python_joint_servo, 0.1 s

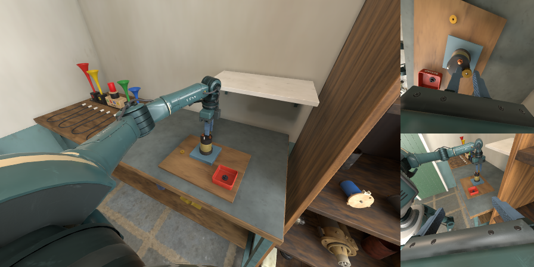R joints 32 56 4 114 -58 87 -39, 384 -227 356, 13 89 -43, 99 -11 7, 110. L joints 77 37 -66 58 -108 98 117, 593 328 141, 0 1 -100, 99 16 0, 27. Torso joints 446. Base. Head 34 36. Camera 102 48 537, 67 45 -59, 55 -83 0
right.servo_j([0.554, 0.985, 0.073, 1.993, -1.009, 1.525, -0.687])
right.gripper.move(0.110)
left.servo_j([1.336, 0.642, -1.153, 1.015, -1.883, 1.707, 2.047])
left.gripper.move(0.027)
torso.move(0.446)
base.move(0.000, 0.000, 0.000)
head.move(0.586, 0.632)

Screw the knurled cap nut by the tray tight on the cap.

left.servo_j([1.333, 0.642, -1.154, 1.016, -1.883, 1.703, 2.049])
